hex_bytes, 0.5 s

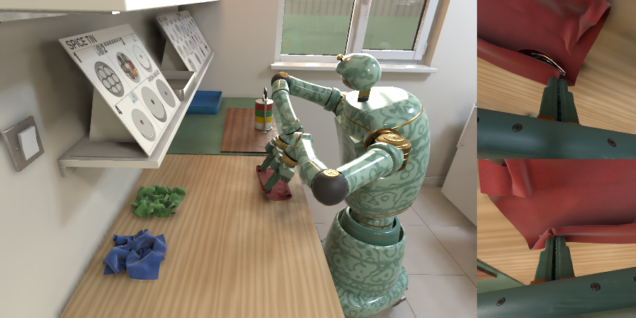R 118 641 1127, -51 86 1, 7 6 -100, 2. L 124 627 960, -50 87 2, 9 7 -99, 2. Base. Camera 676, 1 47 88, 100 -2 0

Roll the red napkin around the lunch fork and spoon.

87B80380680877F804FF08778187F180A7877F9FDB800800800
